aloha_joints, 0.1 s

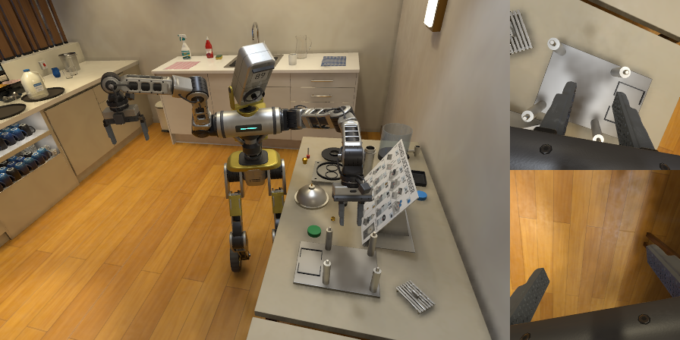R joints 142 -13 98 79 41 104 106, 345 -429 461, 0 0 -100, -10 100 0, 110. L joints 113 33 -119 51 -68 70 7, 647 318 264, 34 -4 -94, -11 -99 0, 42. Torso joints 362. Base. Camera 1343 65 941, -83 -4 -55, 1 100 -8
[1.976, 0.584, -2.079, 0.890, -1.180, 1.227, 0.122, 0.38, 2.479, -0.223, 1.704, 1.377, 0.709, 1.810, 1.844, 1.00, 0.362, 0.000, 0.000, 0.000]

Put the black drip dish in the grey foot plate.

[2.033, 0.665, -2.091, 0.900, -1.202, 1.277, 0.139, 0.24, 2.479, -0.223, 1.704, 1.377, 0.710, 1.809, 1.844, 1.00, 0.362, 0.000, 0.000, 0.000]
